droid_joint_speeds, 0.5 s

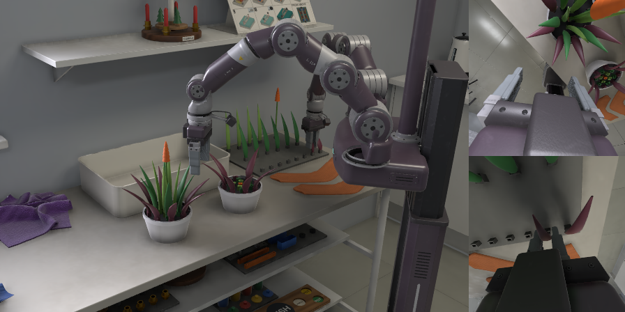R joints 64 54 30 72 1 23 -25, 251 -582 56, 1 -1 -100, -64 -77 0, 22. L joints 6 38 6 86 0 51 -6, 523 236 284, 0 0 -100, 0 -100 0, 94. Torso joints 794. Base. Camera 143 1649 922, 18 -90 -39, -98 -20 2

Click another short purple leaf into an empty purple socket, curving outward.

[0.00, -0.16, -0.01, 0.10, 0.01, 0.06, -0.02, 1.00, 0.00, 0.00, 0.00, 0.00, 0.00, 0.00, 0.00, 0.00, 0.000, 0.000, 0.000, 0.000]
